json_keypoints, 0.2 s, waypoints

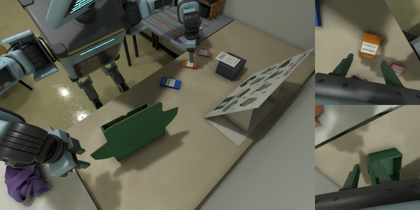R 583 -282 193, 1 22 -98, -99 14 2, 40. L 381 439 73, 14 10 -99, -62 79 -1, 70. Base. Camera 862 -187 714, -45 34 -83, 63 77 -3
{"right": {"points": [582.1, -307.6, 310.6, 612.6, -286.0, 192.7, 553.4, -277.6, 194.1]}, "left": {"points": [364.8, 427.6, 190.9, 353.2, 475.0, 72.3, 408.9, 403.7, 72.9]}, "base": [0.0, 0.0, 0.000]}

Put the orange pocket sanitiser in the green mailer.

{"right": {"points": [581.8, -307.5, 310.7, 612.4, -286.0, 192.8, 553.2, -277.5, 194.2]}, "left": {"points": [364.6, 427.1, 188.8, 353.2, 475.0, 70.4, 408.9, 403.6, 70.8]}, "base": [0.0, -0.1, 0.000]}
